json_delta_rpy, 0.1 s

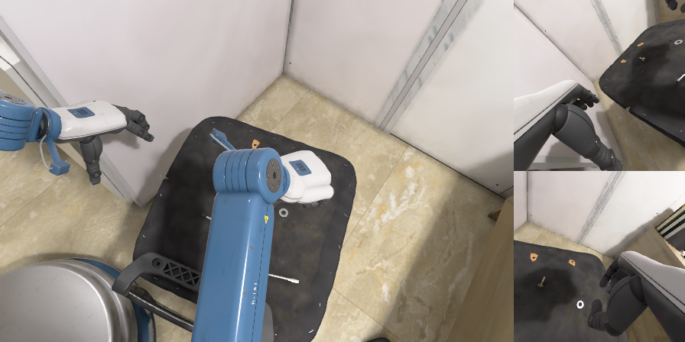R 708 -364 660, -1 0 -100, 94 -34 -1, 18, tips 24 39 155, 24 94 157, 9 62 106, -14 57 94, -31 56 85. L 543 26 641, 0 0 -100, -100 0 0, 136, tips 21 16 175, 30 -149 177, 6 -149 178, -18 -150 173, -40 -147 146. Camera 420 -472 1306, 39 28 -88, 61 -79 3

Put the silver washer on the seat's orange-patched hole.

{"right": {"position": {"x": -0.3, "y": 0.6, "z": -22.1}}}
